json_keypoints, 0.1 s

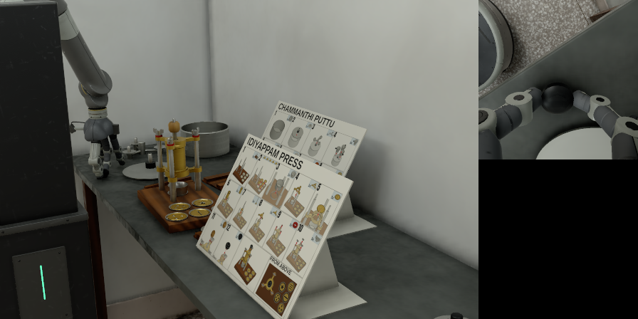R 504 -313 808, 0 0 -100, 82 -58 0, 32, tips 0 -30 175, 30 106 171, 0 26 178, -30 103 173. Base. Camera -1524 175 1437, 86 -42 -29, -44 -90 -3
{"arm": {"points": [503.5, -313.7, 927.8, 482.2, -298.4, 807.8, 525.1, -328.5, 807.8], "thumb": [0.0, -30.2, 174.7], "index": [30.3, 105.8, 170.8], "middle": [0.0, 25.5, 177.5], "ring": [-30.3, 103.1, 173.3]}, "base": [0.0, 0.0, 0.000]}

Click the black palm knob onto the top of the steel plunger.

{"arm": {"points": [501.6, -314.2, 948.6, 486.2, -303.1, 828.6, 517.3, -324.9, 828.6], "thumb": [0.0, -2.9, 164.1], "index": [30.3, 97.8, 174.8], "middle": [0.0, -15.7, 157.6], "ring": [-30.3, 108.5, 169.4]}}
